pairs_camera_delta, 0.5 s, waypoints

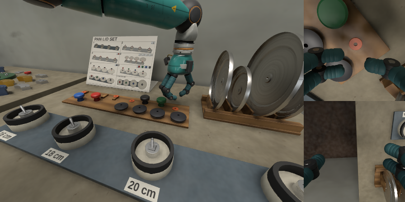R 463 -76 -78, -1 88 48, -95 -15 26, 80, tips 0 -49 145, 12 48 147, -12 48 147. L 91 -13 399, 0 87 49, 89 -22 40, 23, tips 0 21 129, 12 -20 130, -12 -19 131. Base. Head 18 29. Camera 234, 0 -88 -48

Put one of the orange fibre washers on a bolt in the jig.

R: position x=+0 y=+0 z=+0 grip=+1 thumb thumb_x=+0 thumb_y=+0 thumb_z=+0 index index_x=+0 index_y=+1 index_z=+0 middle middle_x=+0 middle_y=+1 middle_z=+0 | L: position x=+0 y=+46 z=+29 rotation rx=+0.0 ry=+4.9 rz=+2.2 grip=-1 thumb thumb_x=+0 thumb_y=+0 thumb_z=+0 index index_x=+0 index_y=+0 index_z=+0 middle middle_x=+0 middle_y=+0 middle_z=+0 | base forward=+0 left=+0 turn_left=+0.0 | head pan=-0.2 tilt=-0.1
